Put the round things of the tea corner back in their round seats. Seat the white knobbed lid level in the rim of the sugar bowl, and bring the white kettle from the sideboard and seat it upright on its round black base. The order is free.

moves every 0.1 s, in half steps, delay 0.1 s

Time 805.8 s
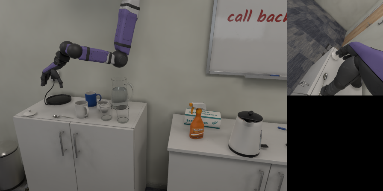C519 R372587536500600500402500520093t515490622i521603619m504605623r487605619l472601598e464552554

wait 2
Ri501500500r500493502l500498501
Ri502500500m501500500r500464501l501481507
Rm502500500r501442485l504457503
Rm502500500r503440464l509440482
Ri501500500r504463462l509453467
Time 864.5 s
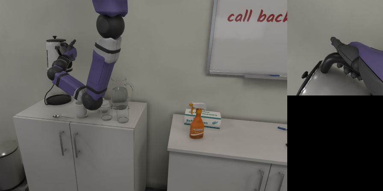C519 R377544591439477575578492561000t565596579i521539579m505532571r489530565l473533563e437593495

R498530502e498534502
R498542502e500542500
R500546502e502544500
R500544502e500544500
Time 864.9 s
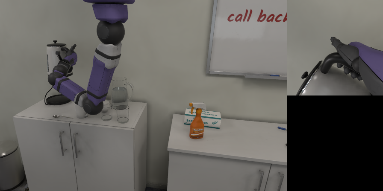C519 R377552591439477575578492561000t565596579i521539579m505532571r489530565l473533562e437599494

R498538502e498542502
R498534504e496542502
R498536504e496542502
R498538502e498542502
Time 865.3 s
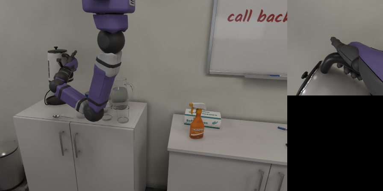C519 R377561591439477575578492561000t565596579i521539579m505532571r489530565l473533562e438608494

R498536502e498542500
R498534502e496542502
R498532502e496542502
R498524502e494540504
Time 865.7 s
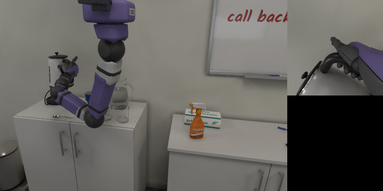C519 R377570591439477575578492561000t565596579i521539579m505532571r489530565l473533562e438617494

R498510502e496528502
R498498504
hold
hold
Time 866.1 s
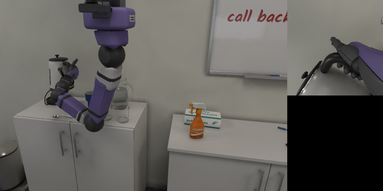C519 R377573591439477575578492562000t565596579i521539579m505532571r489530565l473533562e437623495

hold
R498496504
R487506517
R476516532
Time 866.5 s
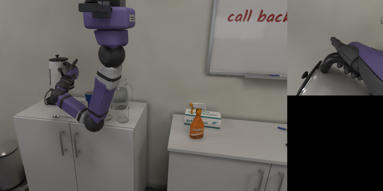C519 R377574592439477575579492561000t565596579i521539579m505532571r489530565l473533562e437623495

R467524544500502504500
R465528548
R465530546500504506500
R467526544
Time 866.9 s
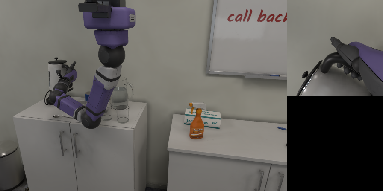C519 R371580600439477576579492561000t565596579i521539579m505532571r489530565l473533563e433620498

R467524542
R471522542
R473522538500502504500
R473518536
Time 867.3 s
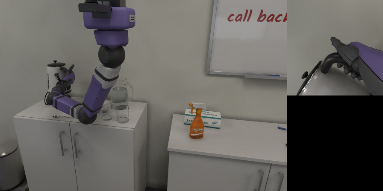C519 R365586609441477577580493560000t565596579i521539579m505532571r489530565l473533562e426617503

R474518532
R478516531502502504500
R480518529
R482516525
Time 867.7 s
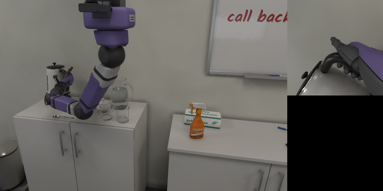C519 R360592615442478578581493558000t565596579i521539579m505532571r489530565l473533562e421612508

R486516523500500506500
R491516519
R491514517
R493512516
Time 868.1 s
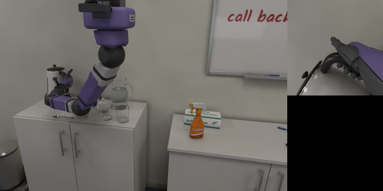C519 R357597619442478578581494558000t565596579i521539579m505532571r489530565l473533562e417609511

R493508514
R495506512
R496500506
hold
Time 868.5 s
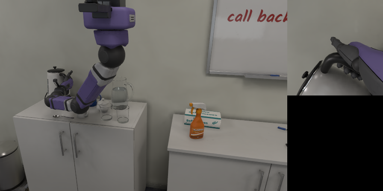C519 R357600621442478578581493558000t565596579i521539579m505532571r489530565l473533562e415607513

R498494502
hold
hold
R494496502502500504500
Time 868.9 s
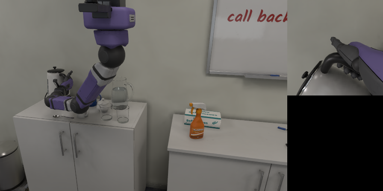C519 R356600621442478578581493558000t565596579i521539579m505532571r489530565l473533562e415607513

R492502501
R490506501502500502500
R494510502
R496510502
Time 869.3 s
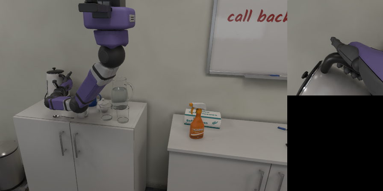C519 R355602621441479578581492558000t565596579i521539579m505532571r489530565l473533562e414606514

R498508502
R498506502
R500504502
R500504502
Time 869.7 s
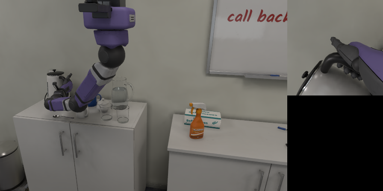C519 R355605620442479578581492558000t565596579i521539579m505532571r489530565l473533563e413605514

R500504502
R498502502
hold
hold
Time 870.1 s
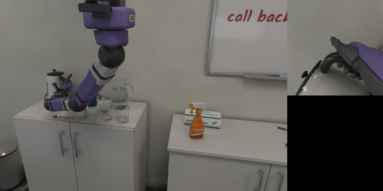C519 R355605621442478578581492558000t565596579i522539578m505532571r489530565l473533563e412604514

hold
R500496500502500504500
hold
hold
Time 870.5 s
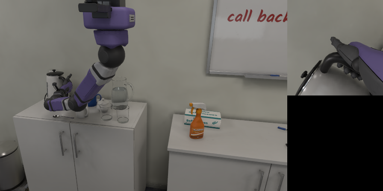C519 R355605621442478578581493558000t565596579i522539578m505532571r489530565l473533563e412604514

hold
R502500500500500500500
Ri500503503m500502506r500502508l500501505
Ri500521523m500524534r499522534l498518526
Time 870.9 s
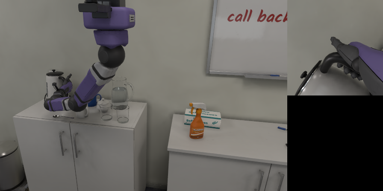C519 R355605621441479578581492558000t565596579i522539578m505532571r489530565l473533563e412604514

Ri501540530m500549543r498546543l495534531
Ri502544523m500551533r497548532l495536524
Rm500532512r498533513l496524509
Ri501514502m499516503r499515503l498511503
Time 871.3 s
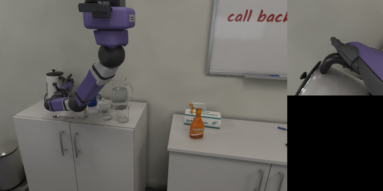C519 R355605621441478578581492558000t565596579i523581609m505580615r487575609l469566595e412604514

Rm500510501r499509501l499508501
hold
R513500491r500503500
R530498478500502500500m500501500
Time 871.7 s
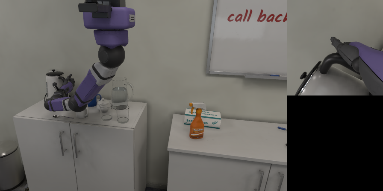C519 R355605621441478578581493559000t565596579i523588610m505592616r486587611l467576597e412604514

R547494463
R555484454
R555470452
R551462453
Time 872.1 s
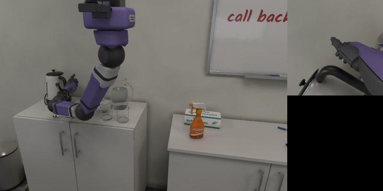C519 R365603613442479579581493558000t565596579i523588610m505593616r486587611l467577597e423614507

R541460463502500500500
R534464468
R526472476
R517480481
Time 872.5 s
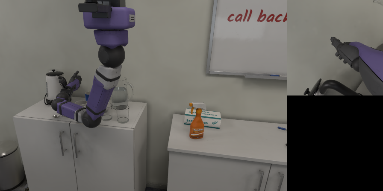C519 R373596605442479579581493558000t565596579i523588610m505593616r486587611l467577597e433620500

R509488489
R504496496
hold
hold
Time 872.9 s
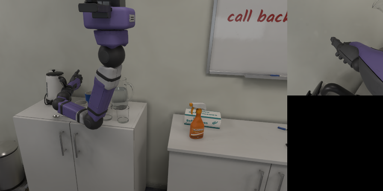C519 R375594603442479579581493558000t565596579i523588610m505593616r486587611l467577597e435621498

hold
hold
hold
R500502498
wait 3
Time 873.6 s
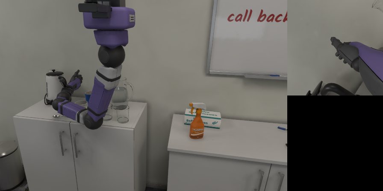C519 R375594603442479579581493558000t565596579i523588610m505593616r486587611l467577597e435621498

hold
hold
hold
hold
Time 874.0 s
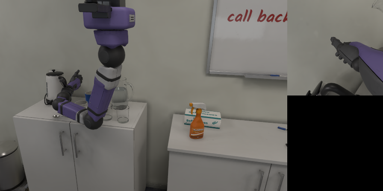C519 R375594603442479579581492558000t565596579i523588610m505593616r486587611l467577597e435621498

hold
hold
hold
hold
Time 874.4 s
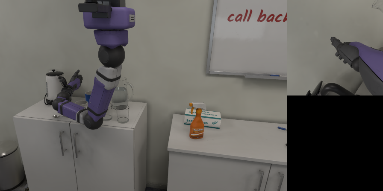C519 R375594603442479579581492558000t565596579i523588610m505593616r486587611l467577597e435621498

done
